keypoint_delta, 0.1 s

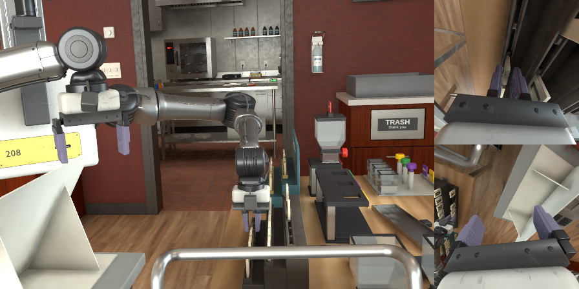R -223 151 760, 0 100 0, -89 0 -46, 94. L 72 441 1111, 0 100 0, 99 0 -12, 18. Base. Camera 508, -1 19 98, 100 5 0

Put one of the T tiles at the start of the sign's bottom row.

R500500500 L500500500482500502518500498 B500500500
